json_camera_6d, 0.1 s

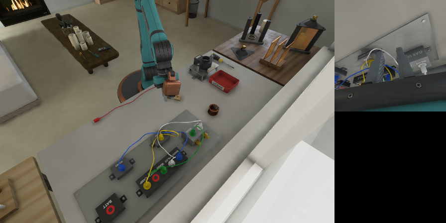R 7 -67 824, 13 85 51, 92 -29 25, 24. Camera 1533, -1 -62 -78
{"arm": {"position": [0.007, -0.067, 0.824], "rotation": [-0.364, -0.438, 0.822, 0.922, -0.293, 0.252], "gripper": 0.024}}

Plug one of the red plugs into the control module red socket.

{"arm": {"position": [0.008, -0.117, 0.876], "rotation": [-0.776, -0.277, 0.567, 0.617, -0.521, 0.590], "gripper": 0.027}}
